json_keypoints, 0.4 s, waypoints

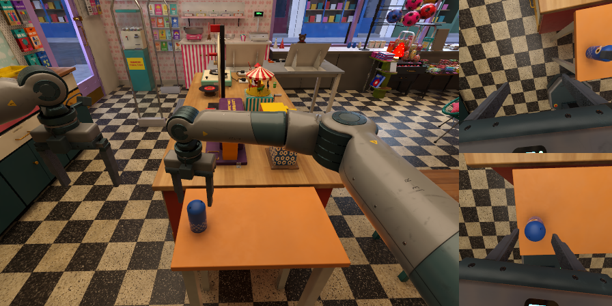R 598 105 133, 1 0 -100, -15 -99 0, 80. L 576 376 230, 0 0 -100, 0 -100 0, 128. Base. Camera 145 3 630, 82 0 -58, 0 -100 0
{"right": {"points": [597.5, 105.0, 253.1, 605.8, 154.3, 133.1, 590.7, 55.6, 133.0]}, "left": {"points": [576.1, 376.0, 349.6, 575.8, 301.9, 229.7, 575.7, 449.9, 229.5]}, "base": [0.0, 0.0, 0.000]}

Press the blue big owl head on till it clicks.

{"right": {"points": [564.7, 84.2, 326.7, 572.6, 133.4, 206.6, 557.6, 34.7, 206.7]}, "left": {"points": [575.9, 375.8, 349.7, 575.6, 301.8, 229.8, 575.5, 449.8, 229.7]}}
